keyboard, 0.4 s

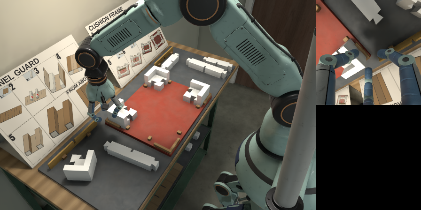R -194 670 646, 1 100 0, -99 1 17, 43, tips 0 -30 147, 25 15 147, -25 15 146. Base. Camera 782, -1 70 71, 100 1 0

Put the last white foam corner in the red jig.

> a18 s76 e39 middle 0 0 1
